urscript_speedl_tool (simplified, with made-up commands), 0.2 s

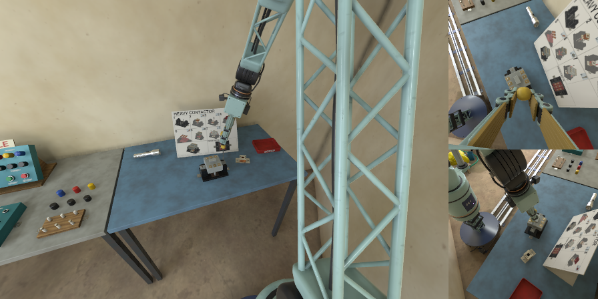R 3 481 720, -27 96 6, 26 2 97, 32. Base. Head -20 38. Camera 725, 0 61 79, 100 0 0

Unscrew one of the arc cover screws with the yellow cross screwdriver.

speedl(in_tool([0.006, -0.005, 0.001, -0.39, 0.01, 1.32]), a=5)
rq_move(255)
set_base([0.000, 0.000, 0.00])
set_head([0.00, 0.00])
